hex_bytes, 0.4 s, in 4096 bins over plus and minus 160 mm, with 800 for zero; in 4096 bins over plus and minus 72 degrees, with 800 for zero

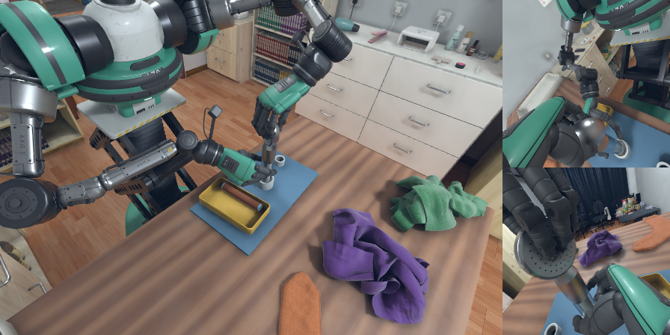R 63 488 502, 68 52 52, 60 0 -80, 29, tips 15 17 124, 15 77 126, 7 44 74, -10 40 63, -22 39 58. L 63 366 506, 0 100 1, 93 0 36, 24, tips 14 -25 124, 21 -64 126, 5 -65 125, -12 -65 122, -28 -59 109. Base. Camera 579, 3 71 71, 100 -4 0

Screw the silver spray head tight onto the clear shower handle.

8007EA7FE6F18048AEB3A8008008008008008008008008008017FE82380A7FF81B7DB7FD8047FB805314E6A81580B800800800800800800800800800800800800800800800800
